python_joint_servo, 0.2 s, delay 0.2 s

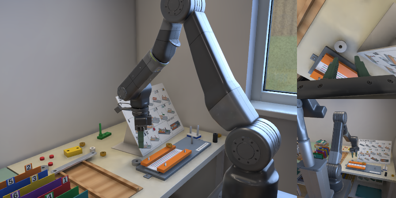R joints 1 38 95 0 47 137, 514 -77 84, -1 0 -100, 66 -75 0, 40. Torso joints 442. Base. Camera -115 690 508, 59 -77 -24, -80 -61 -1
arm.servo_j([0.026, 0.669, 1.654, -0.001, 0.824, 2.392])
arm.gripper.move(0.040)
torso.move(0.442)
base.move(0.000, 0.000, 0.000)

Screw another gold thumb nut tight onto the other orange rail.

arm.servo_j([-0.066, 0.700, 1.584, 0.000, 0.861, 2.180])
